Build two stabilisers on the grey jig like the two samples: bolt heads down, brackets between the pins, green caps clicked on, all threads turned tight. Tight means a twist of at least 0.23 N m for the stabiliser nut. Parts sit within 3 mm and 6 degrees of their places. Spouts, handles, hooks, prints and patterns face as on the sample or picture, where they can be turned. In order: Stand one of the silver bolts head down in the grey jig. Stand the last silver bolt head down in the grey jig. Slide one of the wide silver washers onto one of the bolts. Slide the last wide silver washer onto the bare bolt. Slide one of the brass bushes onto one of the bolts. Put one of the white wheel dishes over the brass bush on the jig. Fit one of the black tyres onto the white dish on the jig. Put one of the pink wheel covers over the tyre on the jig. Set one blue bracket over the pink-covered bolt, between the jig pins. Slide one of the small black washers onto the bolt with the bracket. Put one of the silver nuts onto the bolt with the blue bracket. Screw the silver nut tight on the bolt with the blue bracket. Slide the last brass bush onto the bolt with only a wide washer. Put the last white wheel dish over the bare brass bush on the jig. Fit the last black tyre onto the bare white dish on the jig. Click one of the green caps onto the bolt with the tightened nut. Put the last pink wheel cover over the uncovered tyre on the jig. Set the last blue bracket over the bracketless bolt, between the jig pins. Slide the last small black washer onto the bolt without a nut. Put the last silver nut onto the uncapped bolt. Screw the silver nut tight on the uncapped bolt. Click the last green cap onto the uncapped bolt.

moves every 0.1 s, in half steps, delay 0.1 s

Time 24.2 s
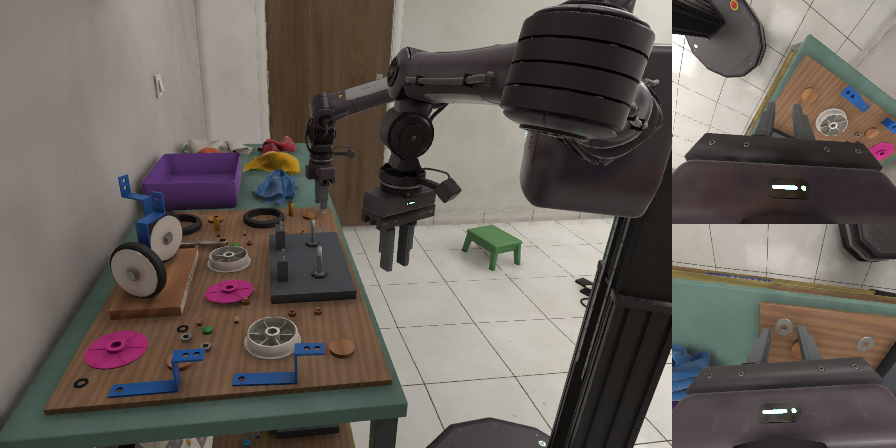C524 R493626570500600500534500406038e562529552 L527590414500600500417500444024e551508346

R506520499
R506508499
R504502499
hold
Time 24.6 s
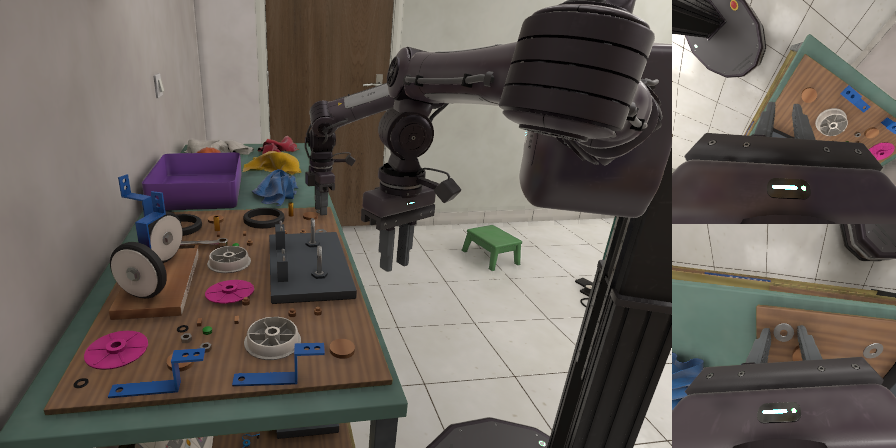C524 R493630570500600500534500406038e561533550 L527590414500600500417500444024e551508346

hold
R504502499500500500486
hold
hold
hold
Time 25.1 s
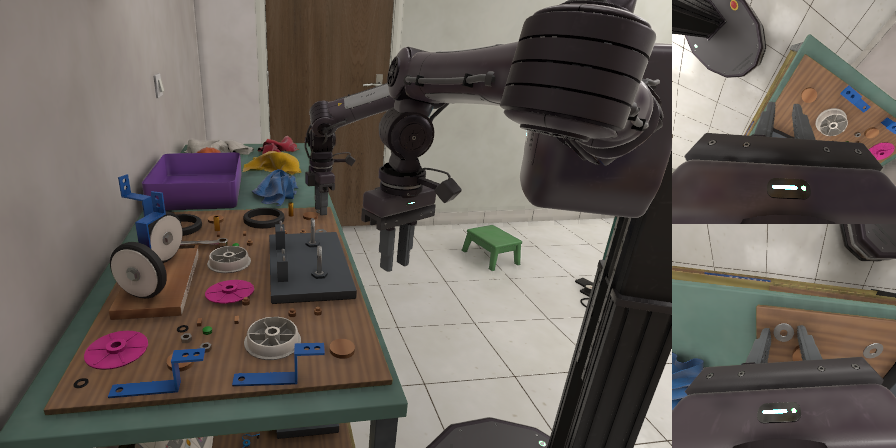C524 R493630570500600500534500406031e561533550 L527590414500600500417500444024e550508346

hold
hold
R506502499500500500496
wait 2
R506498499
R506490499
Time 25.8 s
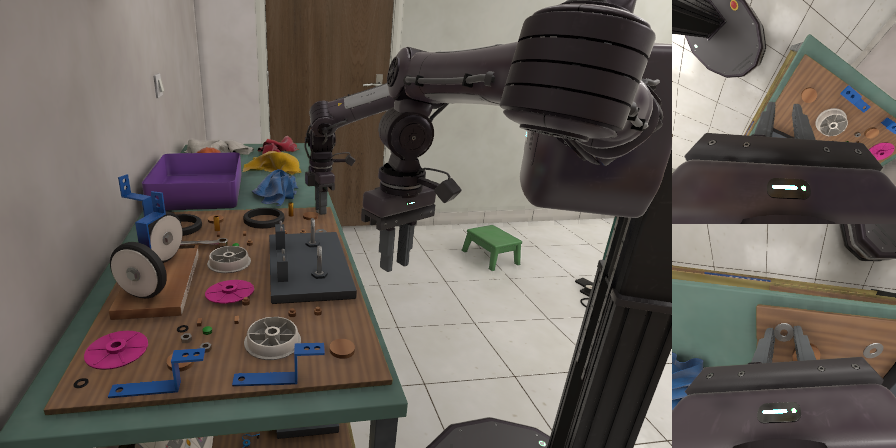C524 R493630570500600500534500406028e561533550 L527590414500600500417500444024e550508346

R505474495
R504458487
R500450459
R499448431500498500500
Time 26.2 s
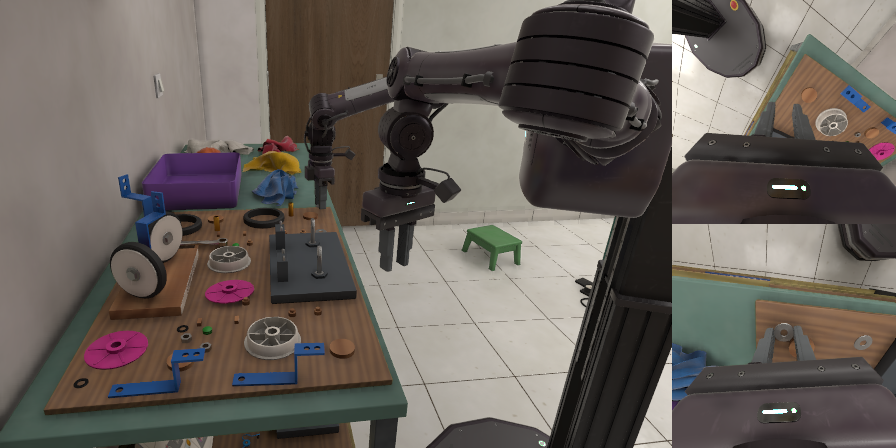C524 R492622566500600500534500406028e563527553 L527590414500600500417500444024e551508346

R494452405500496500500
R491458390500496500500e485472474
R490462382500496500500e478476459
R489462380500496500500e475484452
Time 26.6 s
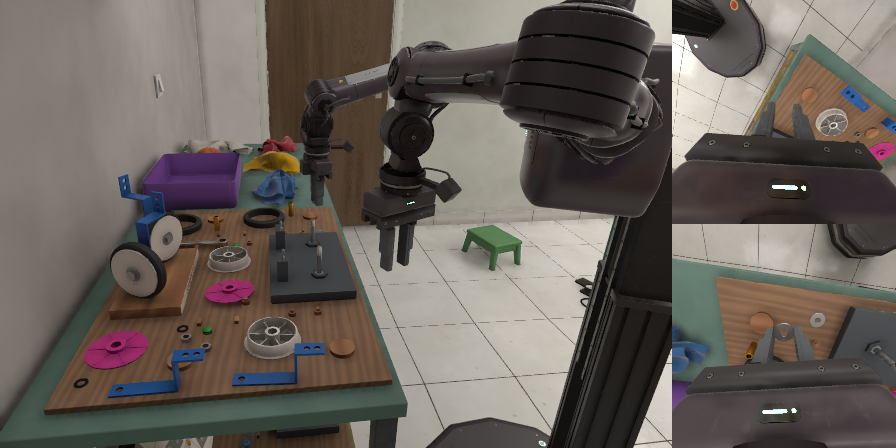C524 R490613542500600500537501407028e561520550 L527590414500600500417500444024e550508346

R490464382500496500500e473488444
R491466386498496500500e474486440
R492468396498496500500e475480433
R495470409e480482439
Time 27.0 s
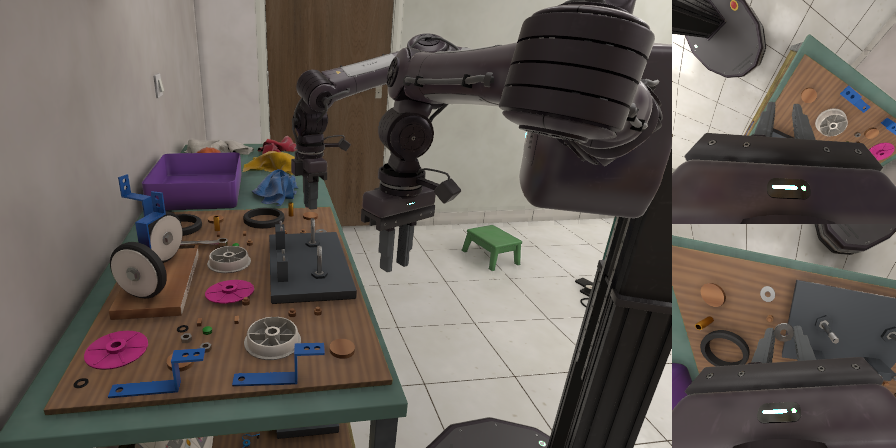C524 R487606517500600500540500408028e556516538 L527590414500600500417500444024e550508346

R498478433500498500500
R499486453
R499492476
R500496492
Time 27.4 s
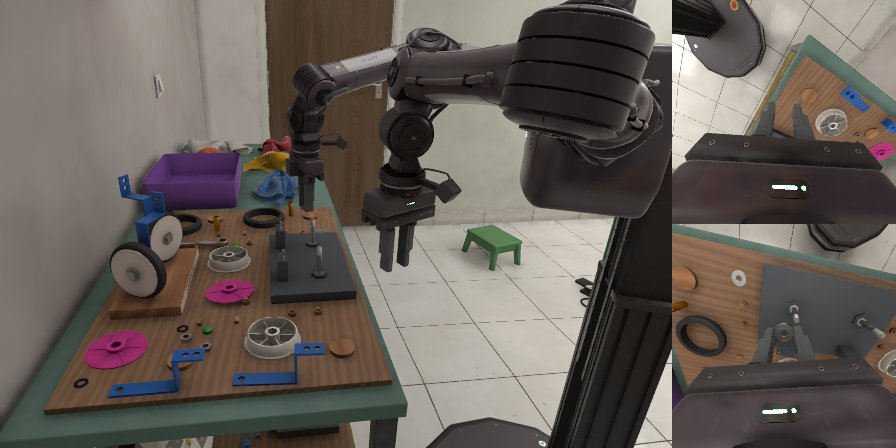C524 R485602505500600500540500408028e554514530 L527590414500600500417500444024e550508346

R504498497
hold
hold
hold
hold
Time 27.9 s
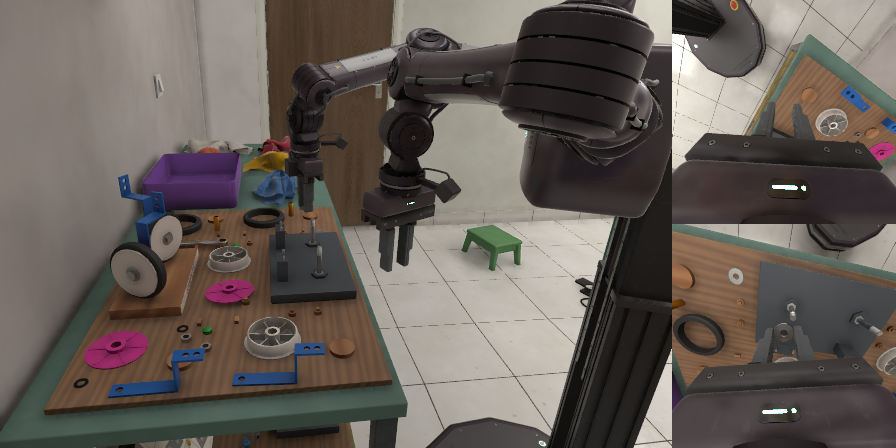C524 R485602505500600500540500409028e554514530 L527590414500600500417500444024e550508346

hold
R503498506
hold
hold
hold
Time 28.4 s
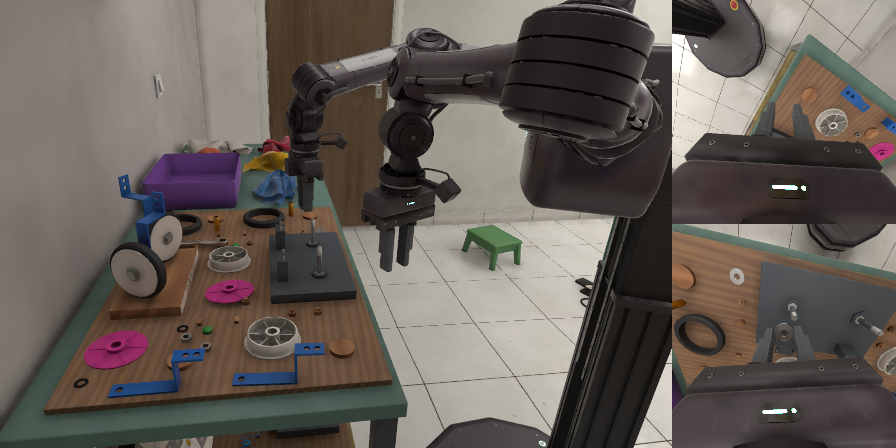C524 R485602505500600500540500408028e554514530 L527590414500600500417500444024e550508346

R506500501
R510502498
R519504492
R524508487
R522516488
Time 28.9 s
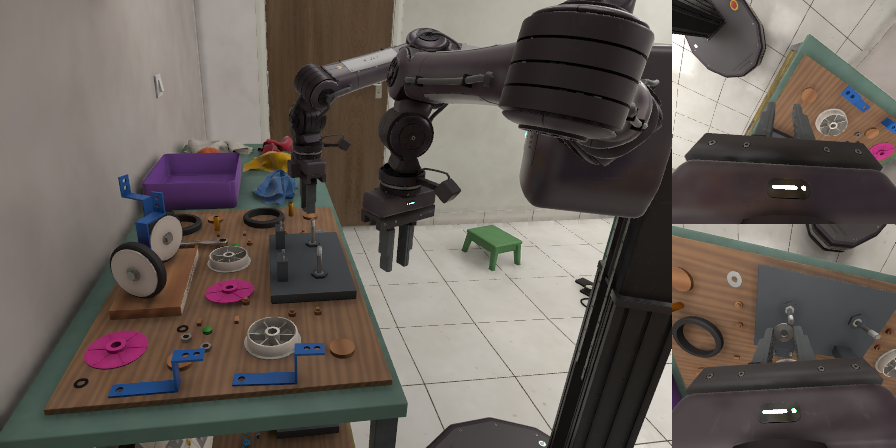C524 R488603503500600500540500409028e554514533 L527590414500600500417500444024e550508346

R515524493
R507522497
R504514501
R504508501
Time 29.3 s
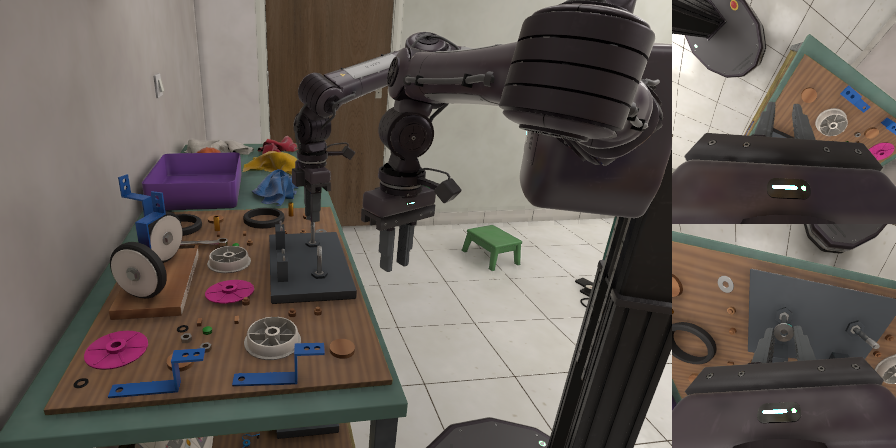C524 R489608502500600500540500409028e554517533 L527590414500600500417500444024e550508346

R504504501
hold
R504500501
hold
